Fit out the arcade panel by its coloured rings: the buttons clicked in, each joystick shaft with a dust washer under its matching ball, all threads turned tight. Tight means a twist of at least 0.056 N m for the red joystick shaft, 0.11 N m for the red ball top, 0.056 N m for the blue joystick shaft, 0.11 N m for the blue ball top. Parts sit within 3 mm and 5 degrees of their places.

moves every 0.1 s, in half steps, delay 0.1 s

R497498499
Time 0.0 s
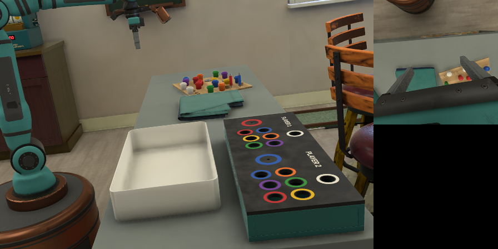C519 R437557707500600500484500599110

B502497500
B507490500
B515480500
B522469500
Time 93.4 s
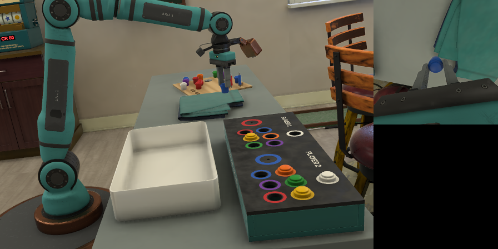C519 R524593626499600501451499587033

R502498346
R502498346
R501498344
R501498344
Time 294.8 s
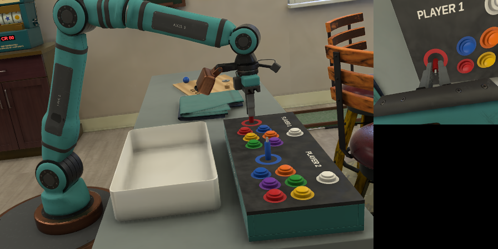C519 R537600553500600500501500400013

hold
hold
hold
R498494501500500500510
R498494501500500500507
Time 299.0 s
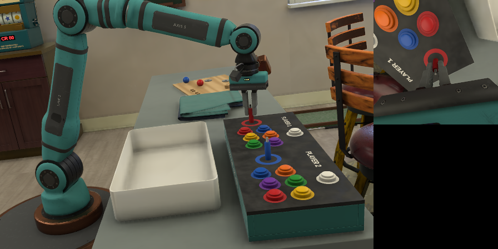C519 R537600553500600500410500543013

R498496501500652500500
R498496501500654500500
R497496502499654498500
R497496502499654498500
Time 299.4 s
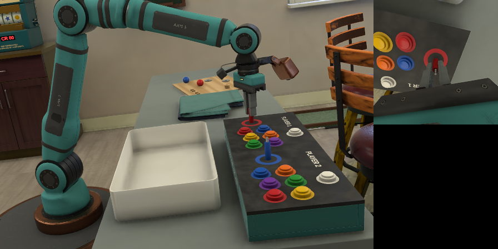C519 R537600553499600500469500595013

R497496502499654498500
R497496502500654500500
R497496502500654500500
R497496502500654500500
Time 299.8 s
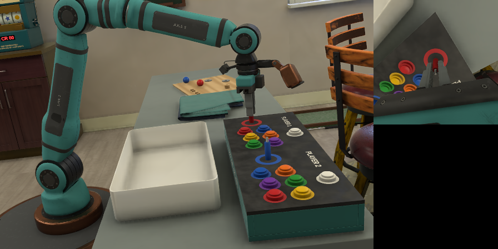C519 R537600553500600500541500591013

R497496502498654501500
R498496501498654501500
R498496501498654501500
R498496501498654501500
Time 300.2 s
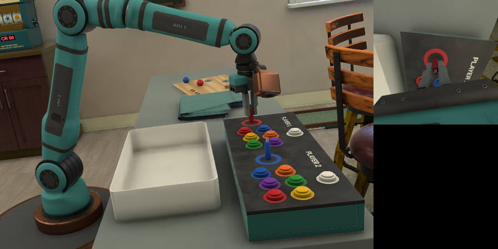C519 R537600553500600501598500521013

R498496501498654501500
R499496503498654501500
R499496503498654501500
R499496503498654501500
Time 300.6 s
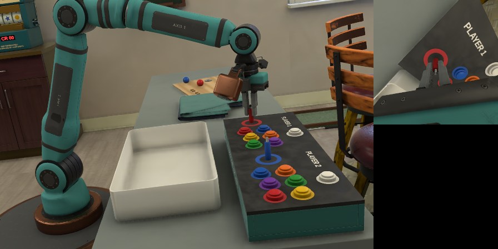C519 R537600553500600500581500442013

R499496503498654501500
R498496501498648501500
R498496501500608500500
R498496501500562500500
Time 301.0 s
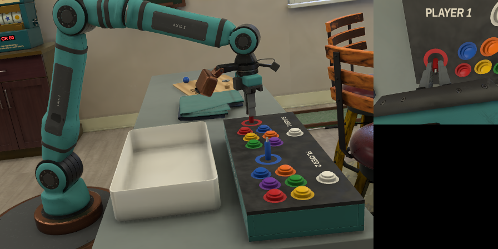C519 R537600553500600500522500402013

hold
hold
hold
hold
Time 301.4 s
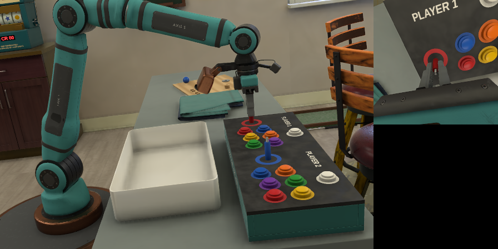C519 R537600553500600500495500400013

R499496503500500500510
R499496503500500500507
hold
hold
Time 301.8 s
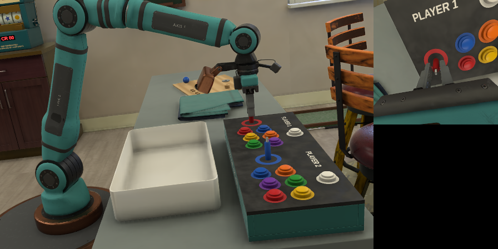C519 R538600553500600500495500400020

R497496502500492500500
R497496502500454500500
R498496501500408500500
R498498501500372500500
R498498501500354500500
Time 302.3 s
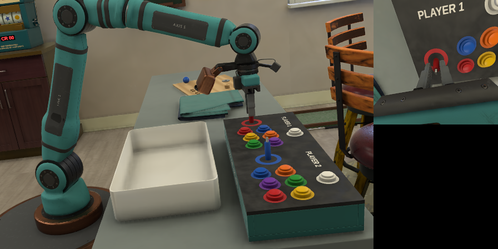C519 R537600553500600500513500401020

R498498501500348500500
R498496501500346500500
R498496501499346498500
R498496501499346498500
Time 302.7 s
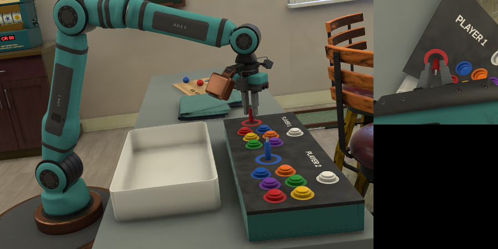C519 R538600553499600501580501440020

R497496502499346498500
R497496502499346498500
R498498501500346500500
R498498501500346500500
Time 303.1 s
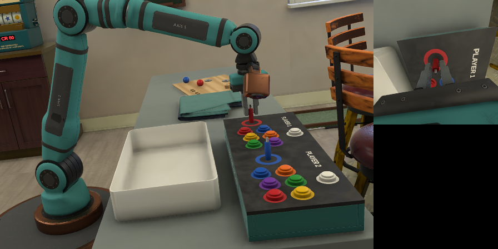C519 R537600553499600500600500509020

R498498501500346500500
R498496501502346499500
R497496502502346499500
R498496501502344499500
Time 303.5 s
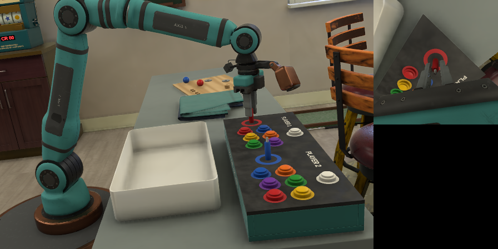C519 R538600553499600500551501586020

R498498501502344499500
R498498501502346499500
R498498501500346500500
R498496501500346500500
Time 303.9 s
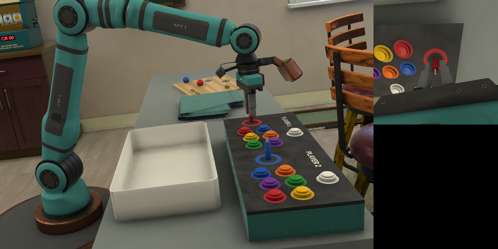C519 R538600553499600500470500595020

R498496501500346500500
R498496501502354499500
R498498501502392499500
hold
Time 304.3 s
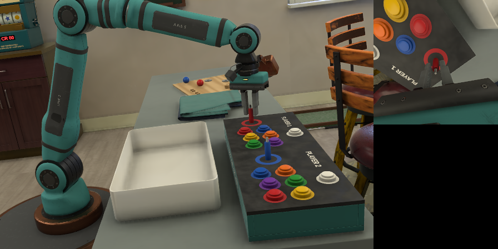C519 R538600553500600500410500543020

R497498502500474500500
R497496502499492503480
hold
R498496501
